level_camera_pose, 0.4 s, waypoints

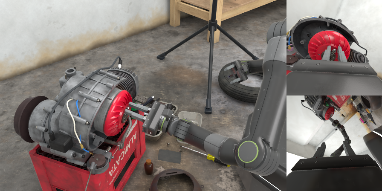R 391 802 1279, -63 -23 -74, 38 74 -56, 58. L -76 673 874, -90 -19 38, 43 -33 84, 22. Camera 1117, -2 58 82, 100 4 0
R598700570437477426538574444058 L481668468410481538543467584022

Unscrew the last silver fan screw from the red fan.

L482668470410480539525549584019
